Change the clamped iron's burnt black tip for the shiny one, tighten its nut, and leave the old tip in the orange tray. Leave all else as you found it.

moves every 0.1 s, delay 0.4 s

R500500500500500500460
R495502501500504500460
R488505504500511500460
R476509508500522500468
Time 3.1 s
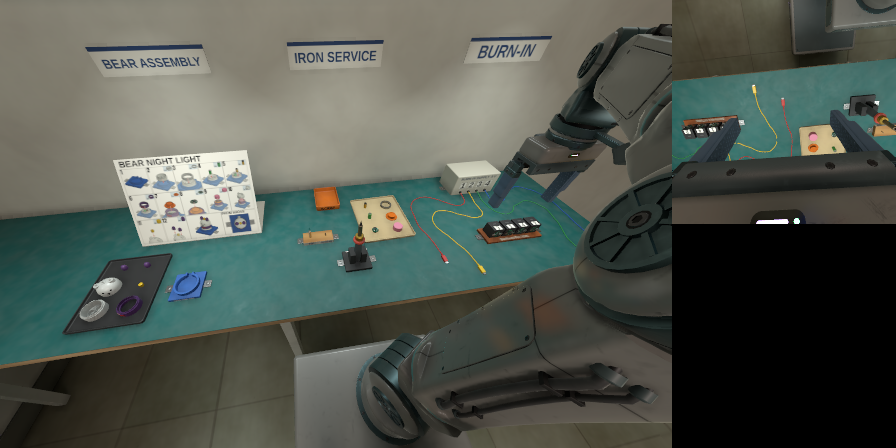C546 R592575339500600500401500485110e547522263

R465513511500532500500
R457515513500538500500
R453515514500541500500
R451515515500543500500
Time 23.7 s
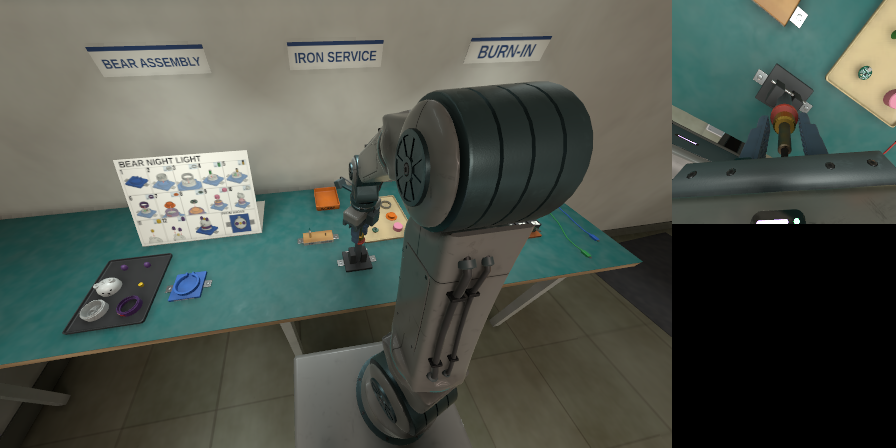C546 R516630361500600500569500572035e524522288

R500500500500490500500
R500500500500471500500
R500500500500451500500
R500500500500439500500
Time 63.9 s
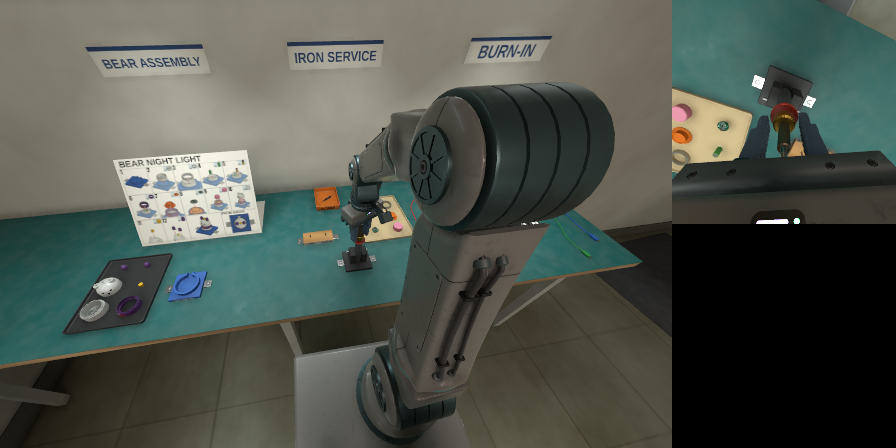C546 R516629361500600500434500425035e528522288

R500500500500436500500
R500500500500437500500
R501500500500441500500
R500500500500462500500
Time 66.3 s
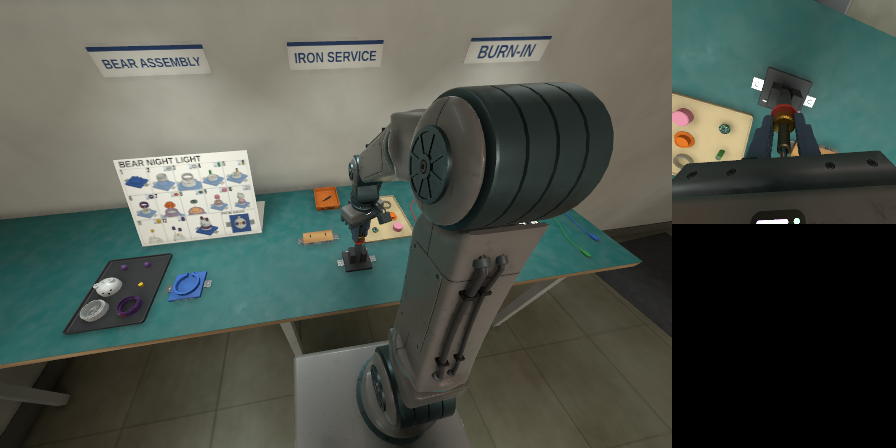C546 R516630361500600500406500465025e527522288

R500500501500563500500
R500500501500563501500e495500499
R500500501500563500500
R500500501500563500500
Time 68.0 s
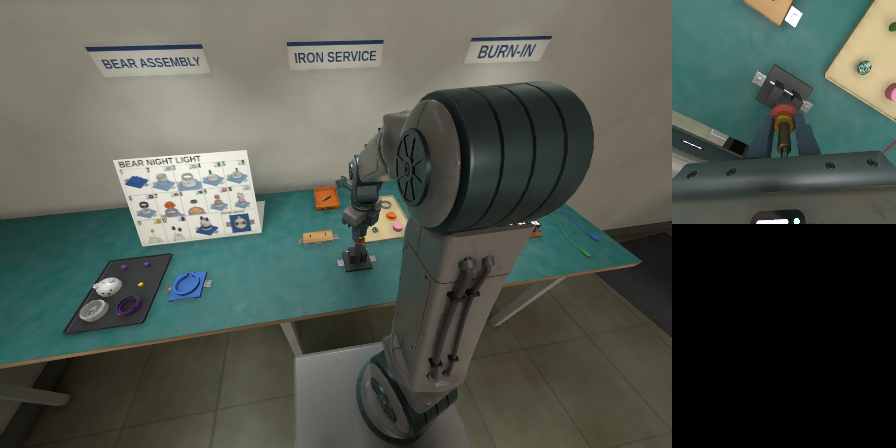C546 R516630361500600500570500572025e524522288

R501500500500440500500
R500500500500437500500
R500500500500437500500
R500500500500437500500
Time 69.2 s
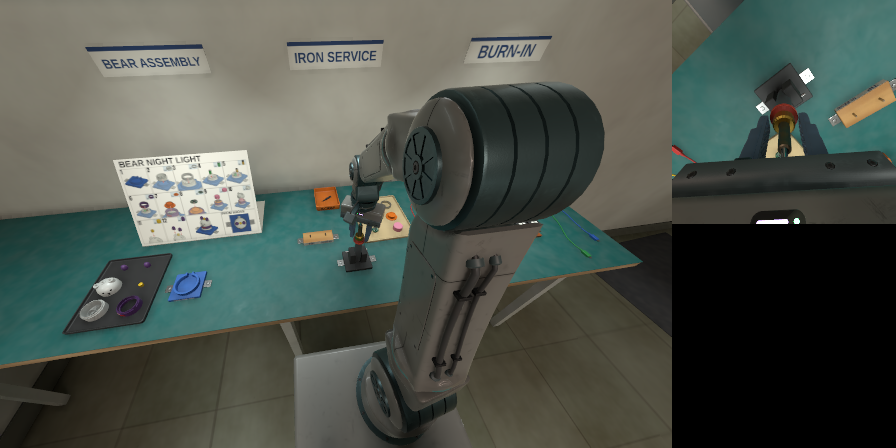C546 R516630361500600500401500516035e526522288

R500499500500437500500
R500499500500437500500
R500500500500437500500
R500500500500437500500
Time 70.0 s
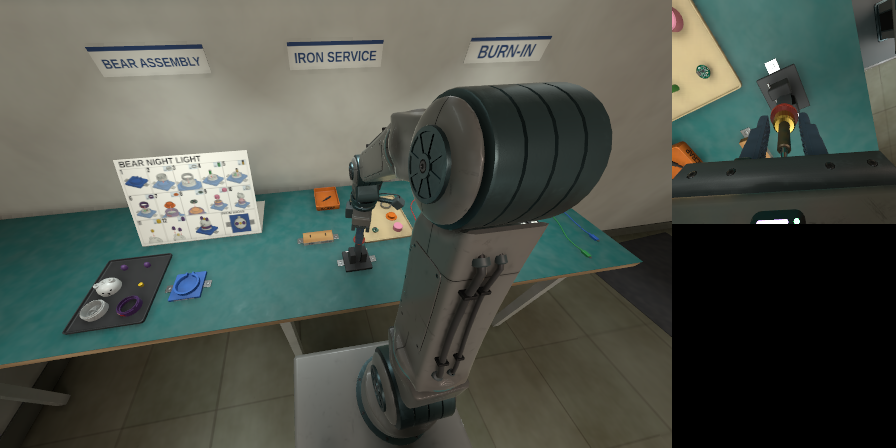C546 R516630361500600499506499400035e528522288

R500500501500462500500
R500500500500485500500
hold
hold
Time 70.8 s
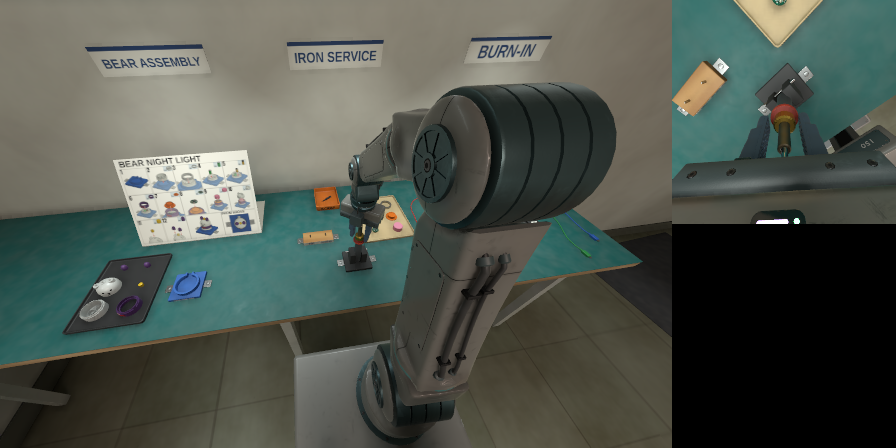C546 R516630361500600500588500453035e528522289

R500501500500561500500
R500501500500563500500
R500501500500563500500
R499501500501563500500
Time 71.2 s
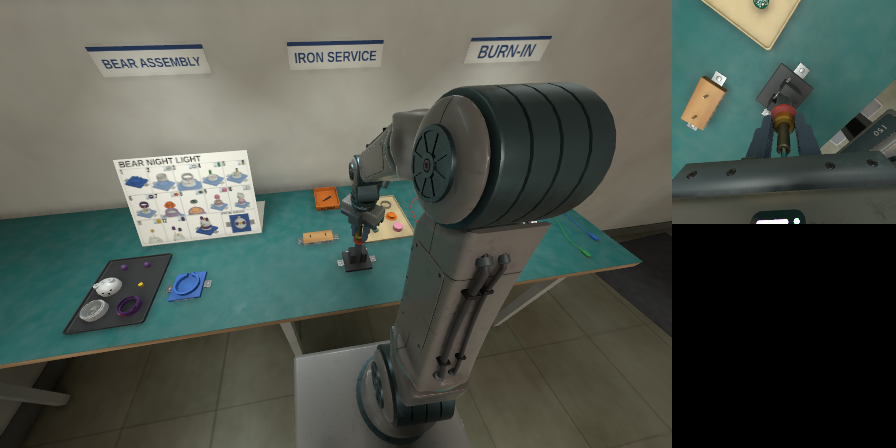C546 R516630361500600500564500423025e528522289

R499501500501563500500
R499501501500564501500
R500501501500564501500
R500501501500563501500
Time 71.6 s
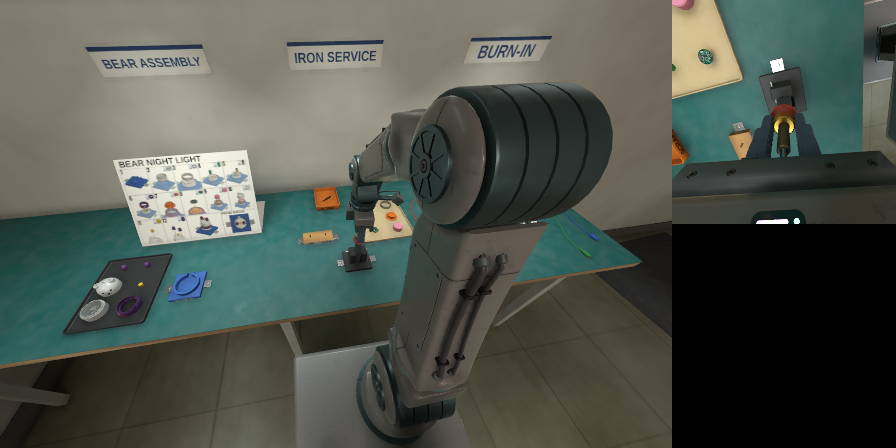C546 R516630361500600500480500402025e527522288

R500500501500563500500
R500500501500563500500
R500500501501563501500
R500500501501563500500
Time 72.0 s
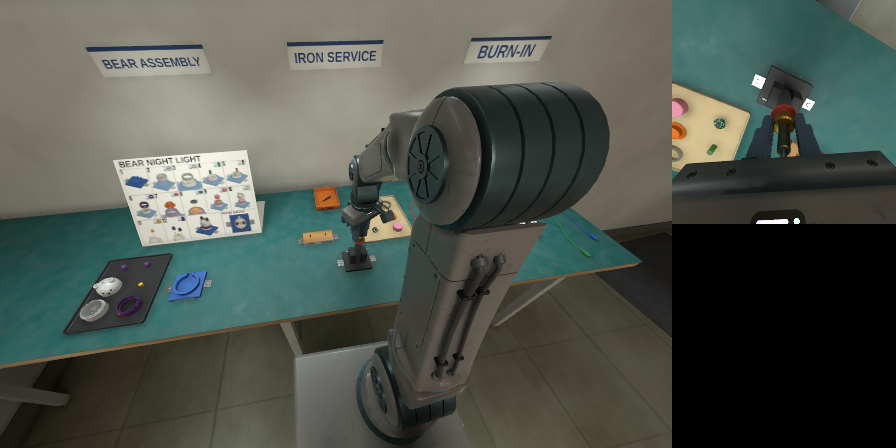C546 R516630361500600500411500455025e527522289

R500500501500564500500
R500500501500564501500
R500500501500563501500
R501500501501563500500
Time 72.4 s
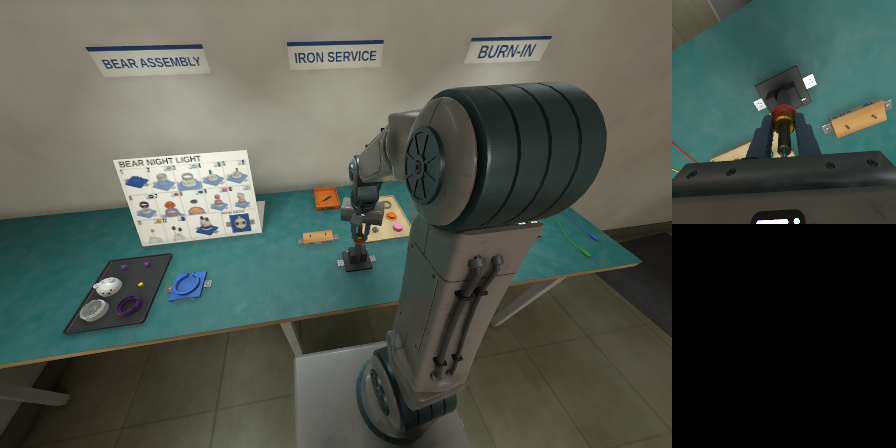C546 R516630361500600500409500541025e526522288

R501501501501563500500
R501501501500564500500
R501500500500564500500
R501500500501559500500
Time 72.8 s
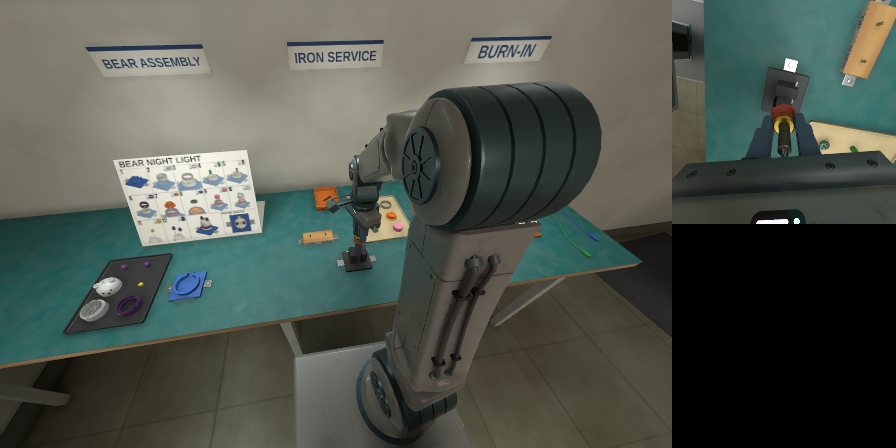C546 R516630361500600500476500597025e526522288

R501500500500538500500
R501500500500516500500
hold
hold
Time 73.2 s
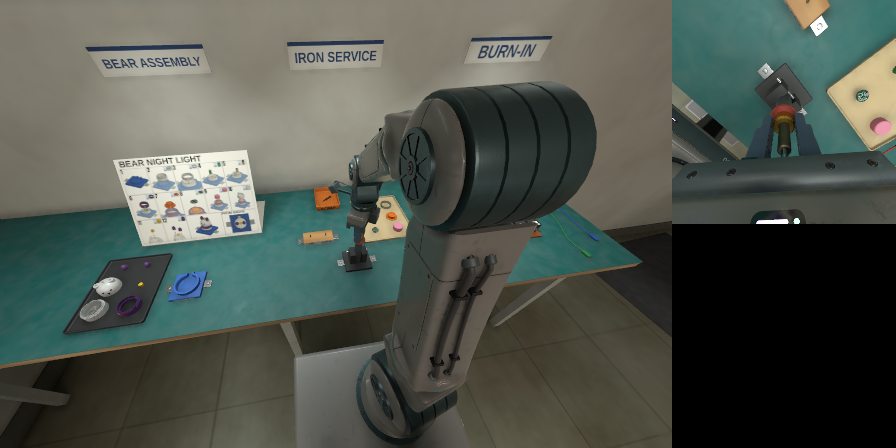C546 R516630361500600500559500581025e525522288

R501500500500496500510
R501500500500490500500
R500500500500471500500
R499500500500452500500
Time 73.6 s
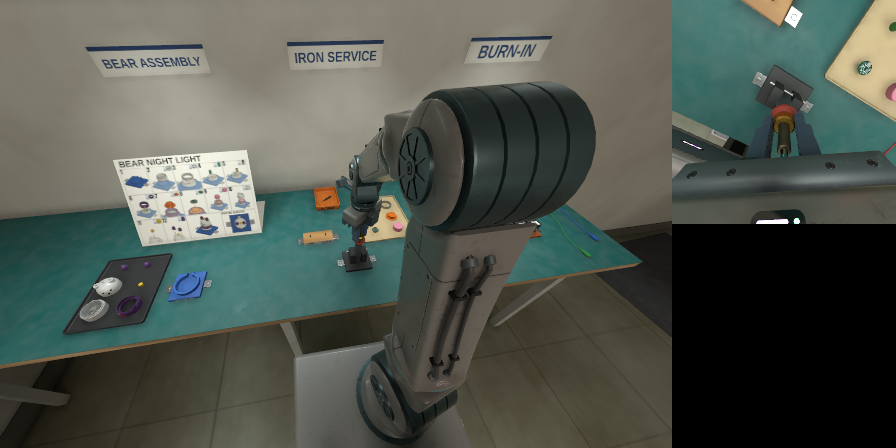C546 R516630361500600500570500571025e525522288

R500500500500441500500
R500500500500439500500
R500500500500439500500
R500500500500439500500
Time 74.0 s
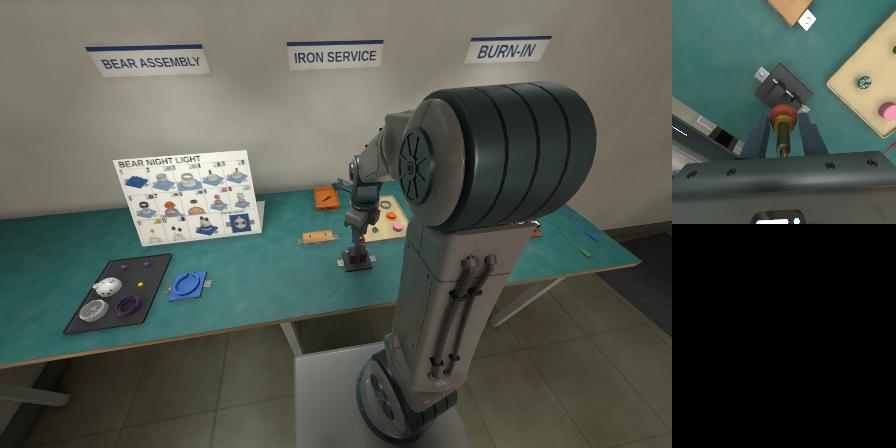C546 R516630361500600500529500596035e525522288

R500500500500439500500
R500500500500439500500
R500500500500439500500
R500500500501439500500
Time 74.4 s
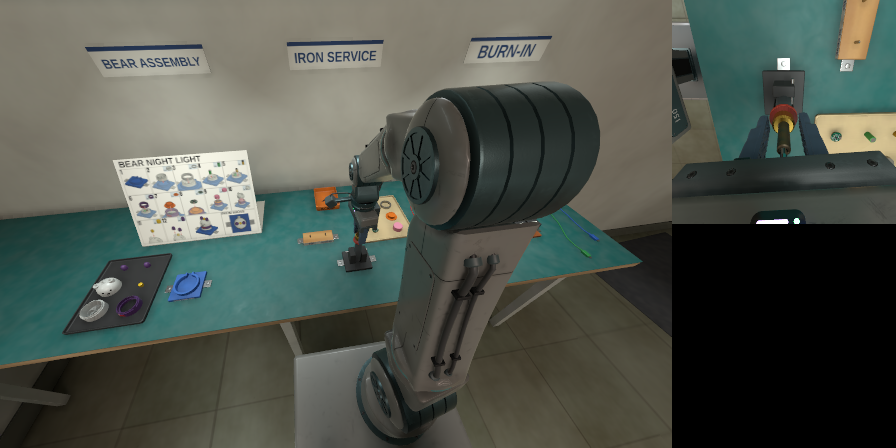C546 R516630361500600500455500589035e526522288

R500500500501439500500
R500500499500439499500
R500500500500438499500
R500500500500438499500
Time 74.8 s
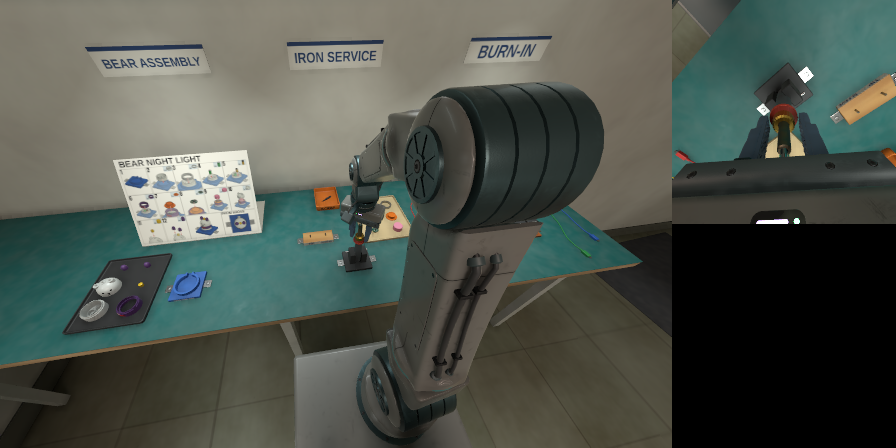C546 R516630361500600500403500523035e527522288

R501500500500439500500
R500500500500439500500
R500500500500439500500
R500500500500439499500
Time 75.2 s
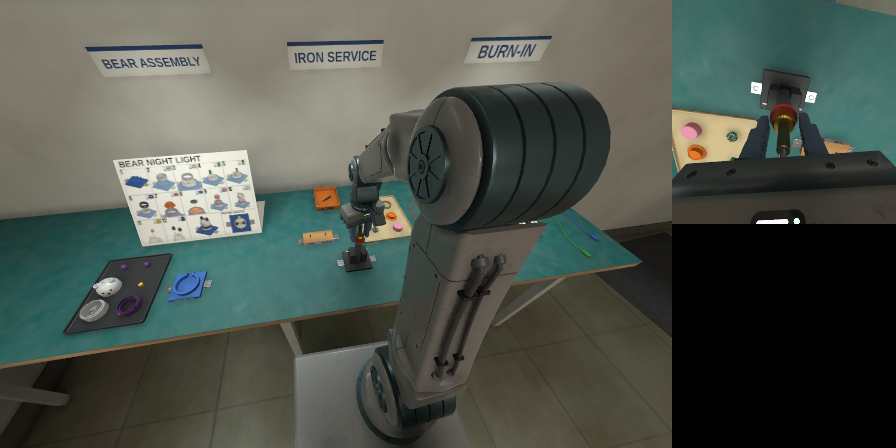C546 R516630361500600500427500432035e527522288

R500500500500439499500
R500500500500439500500
R500500500500439500500
R500500500500443500500
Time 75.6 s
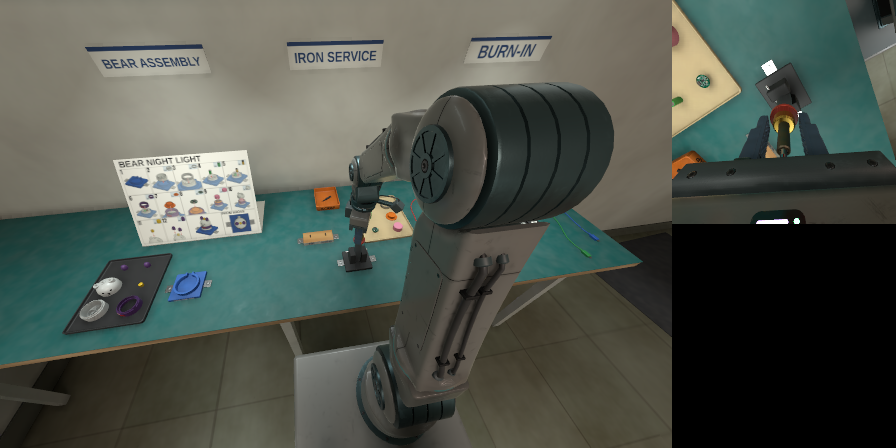C546 R516630361500600500493500400035e528522289

R500500500500463500500
R500500500500485500500
hold
hold
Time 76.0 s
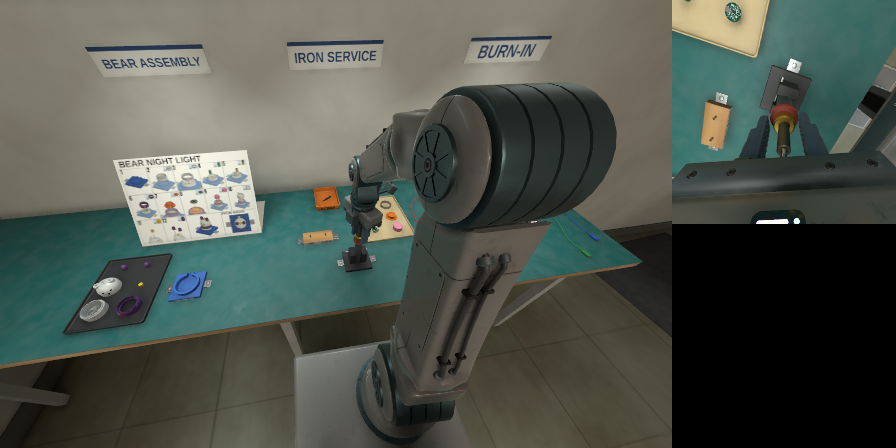C546 R516630361500600500571500429035e528522289

R501500500500500500465
hold
hold
hold
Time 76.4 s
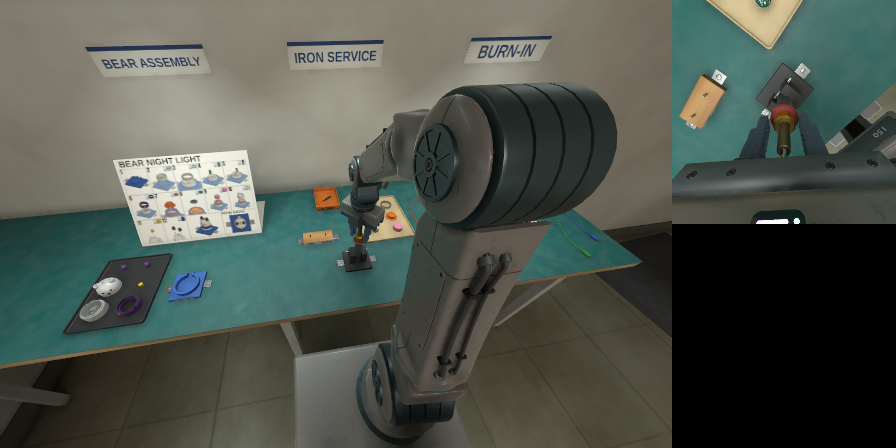C546 R516630361500600500579500439035e529522289

R500499500500504500500
R500500500500523500500
R500500500500544500500
R500500500500555500500
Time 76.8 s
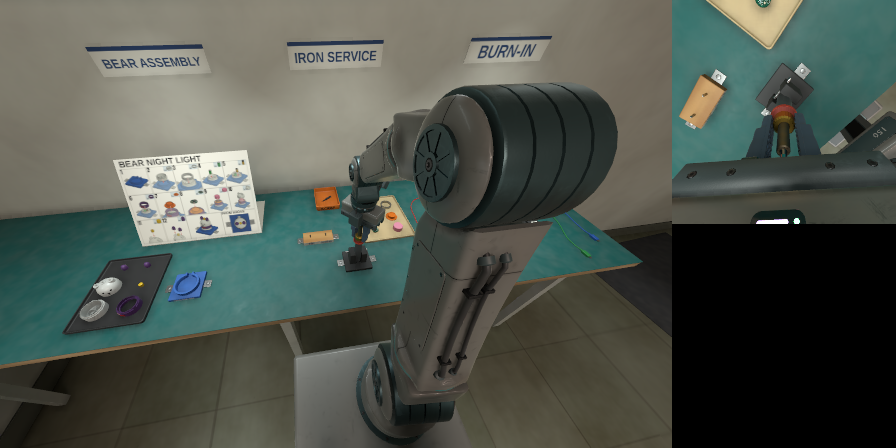C546 R516630361500600500580500439025e529522289

R500500500500557500500
R500500500500558500500
R500500500500558500500
R500500500500557500500
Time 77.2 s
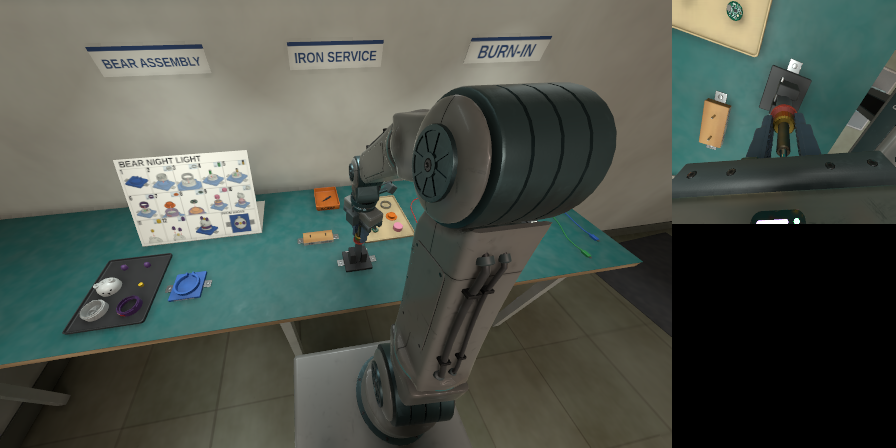C546 R516630361500600500540500408025e528522289

R500500500500557500500
R500500500500558501500
R500500501500558501500
R500500501500557500500
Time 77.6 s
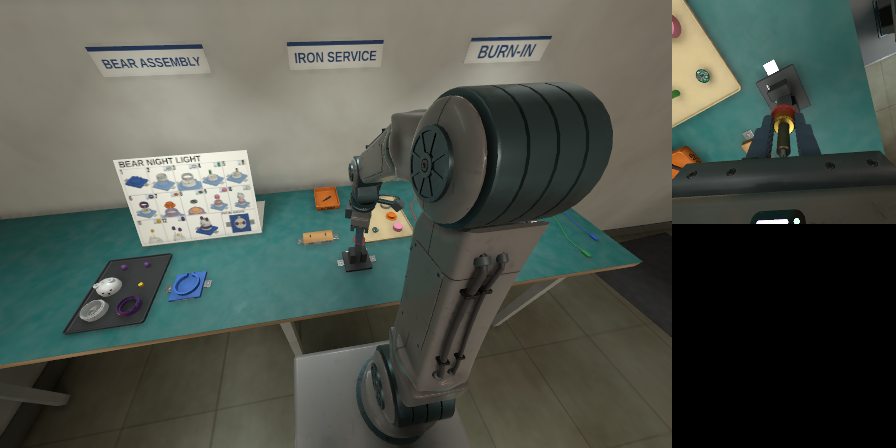C546 R516630361500600500451500413025e528522289

R500500501500557500500
R500500501500558500500
R500500501501558500500
R500500501501558500500
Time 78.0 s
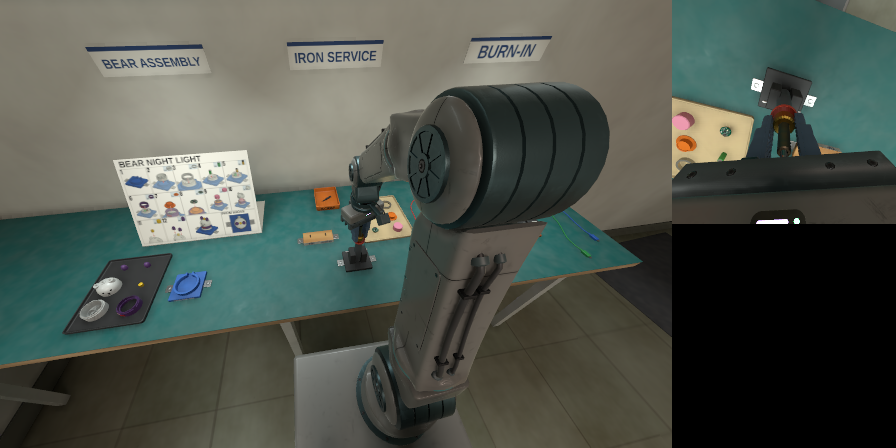C546 R516630361500600500406500466025e527522289

R500500501500557501500
R500500501500557501500
R500500501501558500500
R500500501501558500500
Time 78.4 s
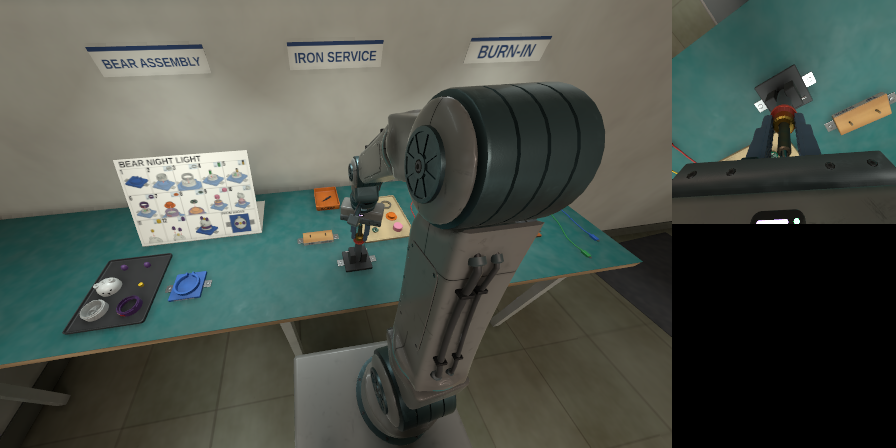C546 R516630361500600500411501546025e527522289

R500500500501558500500e495500498
R500500500501558501500
R500500500501554501500
R501500500500536500500
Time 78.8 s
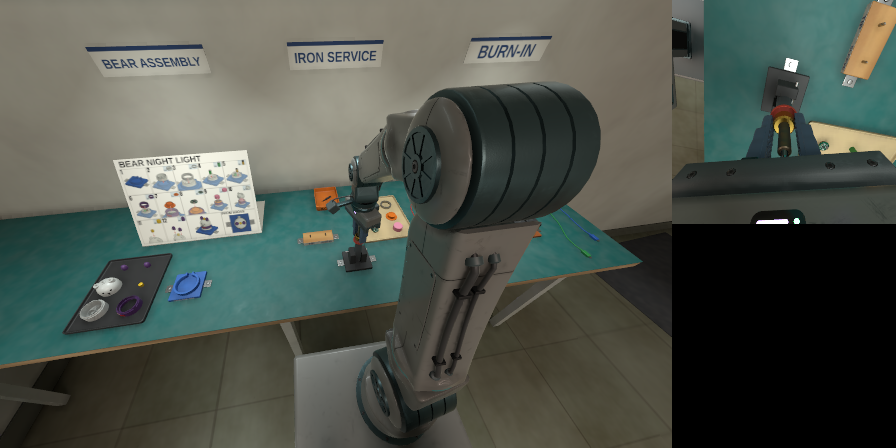C546 R516630361500600500472501596025e526522289

hold
hold
hold
R500500500500501500535
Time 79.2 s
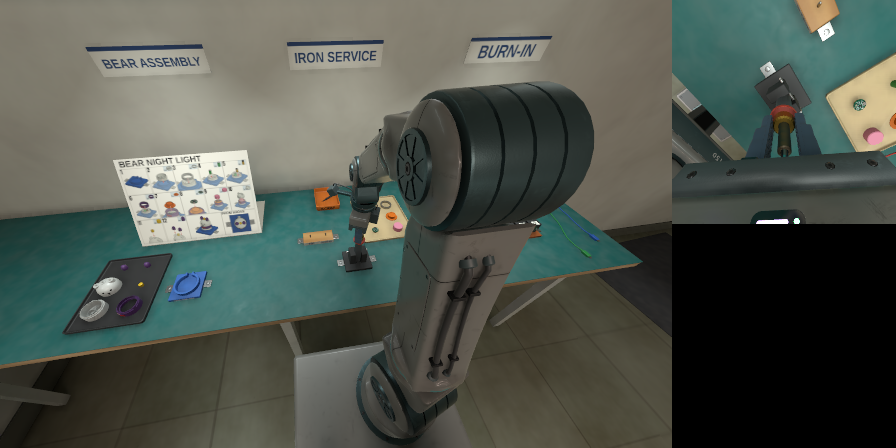C546 R516630361500600500540500592025e524522288

hold
hold
hold
R500496500
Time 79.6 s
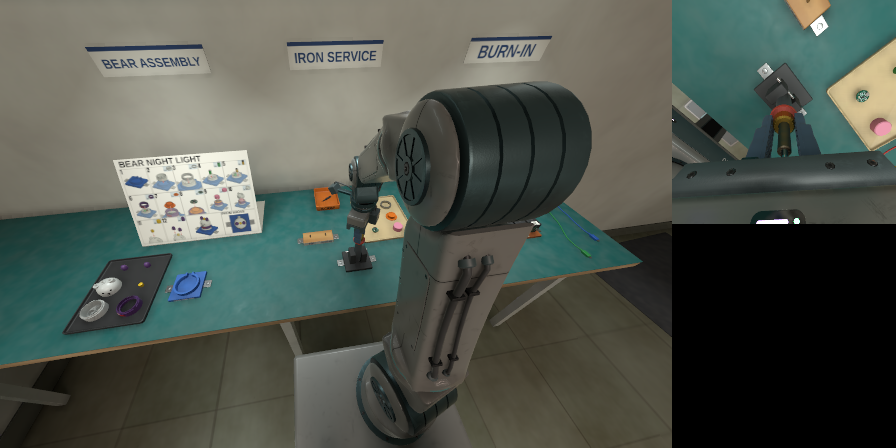C546 R516630361500600500542500591045e525522288

R500490500
R501480500
R501471500
R500464500
R500460500
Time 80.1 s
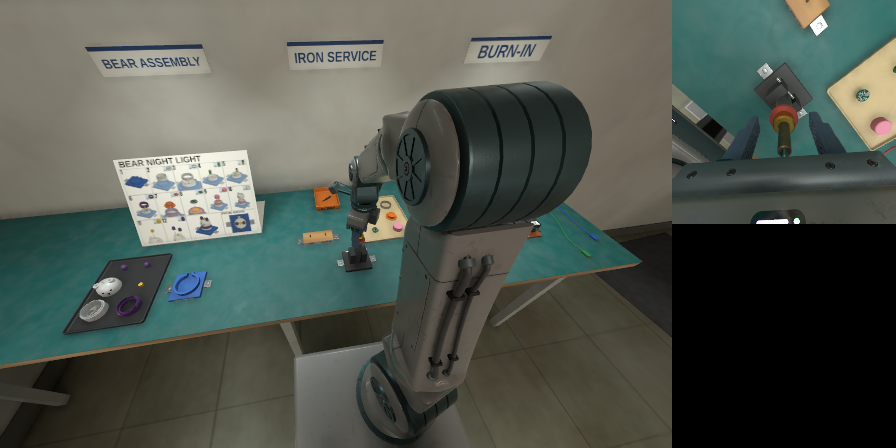C546 R516629361500600500542500591060e525522287

R500457496
R502453489
R503455481
R504463475
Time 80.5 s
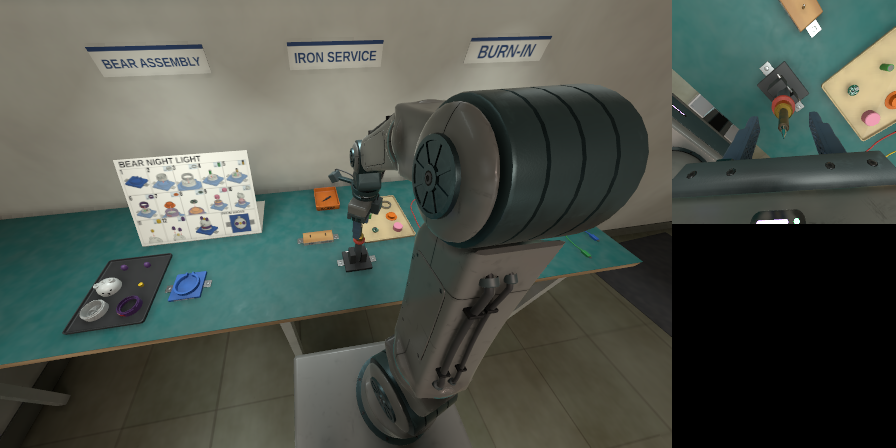C546 R516617361500600500542500591060e528521281

R503474475
R502483480
R502491489
R501497496
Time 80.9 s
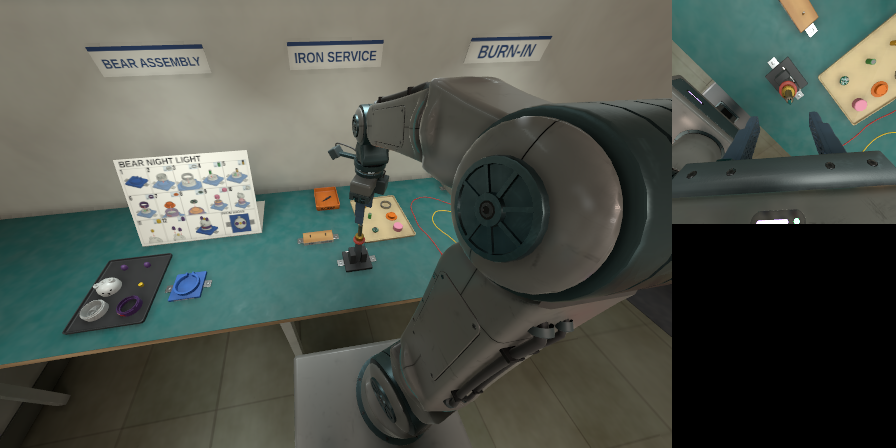C546 R517599356500600500542500591060e534520269

hold
hold
hold
hold
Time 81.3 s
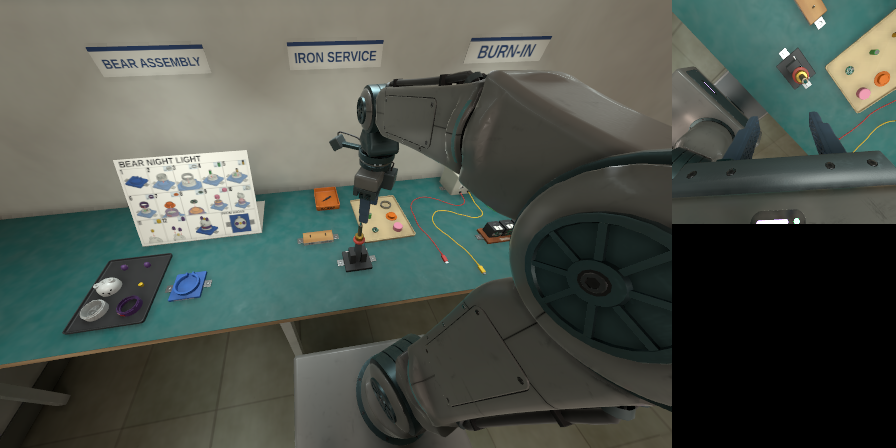C546 R518592349500600500542500591060e537521263

hold
hold
hold
hold
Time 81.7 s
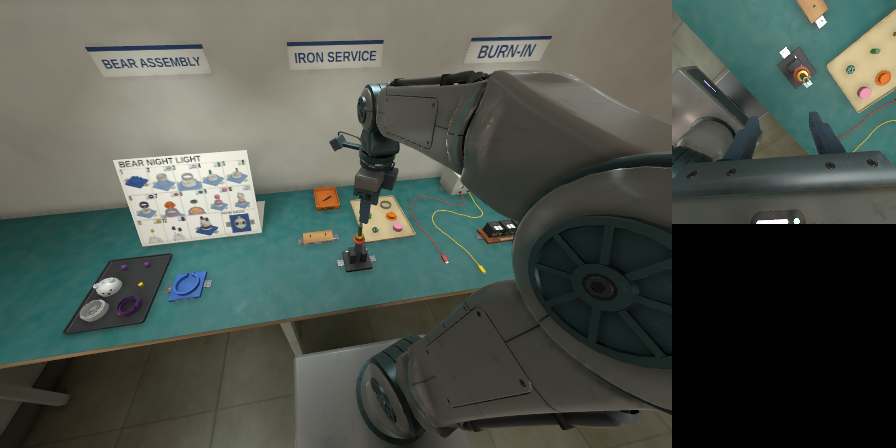C546 R518592349500600500542500591060e537521264

hold
hold
hold
hold
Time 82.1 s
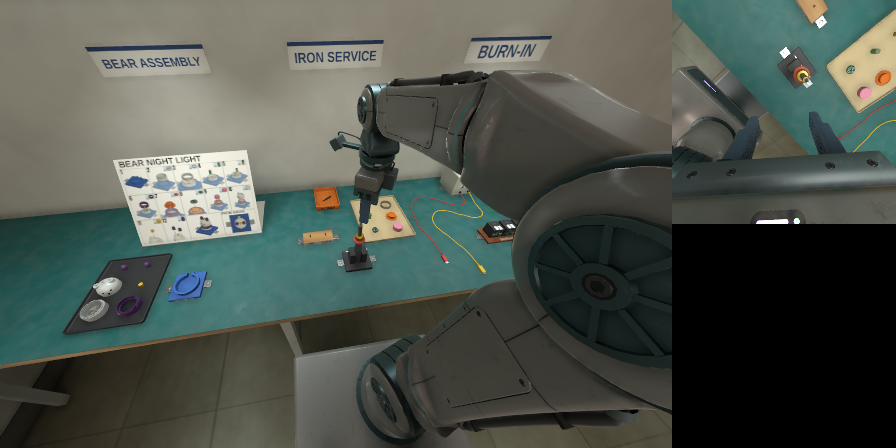C546 R518592349500600500542500591060e537521264

done
